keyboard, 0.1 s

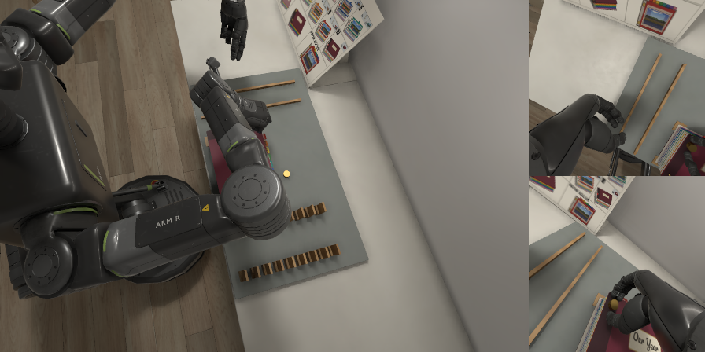R 28 710 400, 0 100 -1, 98 0 21, 27, tips 15 26 124, 24 68 125, 6 68 126, -10 42 60, -22 40 54. L -27 645 592, -15 67 -72, -16 -74 -65, 15, tips 15 -32 125, 24 -62 126, 6 -62 126, -10 -41 66, -21 -40 59. Base. Camera 1592, 9 94 32, 100 -9 0

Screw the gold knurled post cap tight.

R> q12 L> x1
